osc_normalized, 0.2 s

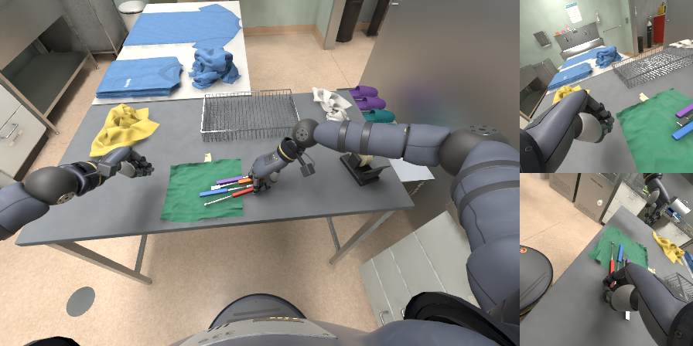R 476 -63 855, -10 -1 -99, 0 100 -1, 0, tips 18 58 117, 21 84 129, 4 46 123, -13 70 122, -27 72 109. L 519 271 939, 19 -37 -91, -98 0 -20, 0, tips 14 -43 123, 22 -52 126, 4 -50 125, -13 -51 122, -27 -53 109. Base. Head -6 54. Camera 121 -8 1437, 58 -6 -81, -10 -99 0

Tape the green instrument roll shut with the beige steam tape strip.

[0.000, 0.051, 0.001, 0.000, 0.000, 0.000, 1.00, 0.000, 0.000, 0.000, 0.000, 0.000, 0.000, 0.000, 0.000, 0.000, 0.000, 0.000, 0.000, 0.000, 0.000, 0.000, 0.000, 0.000, 0.000, 0.000, 0.000, 0.000, 1.00, 0.000, 0.000, 0.000, 0.000, -0.004, 0.007, 0.000, 0.000, 0.000, 0.000, 0.000, 0.000, 0.000, 0.000, 0.000, 0.000, 0.000, 0.000, 0.000, 0.000]
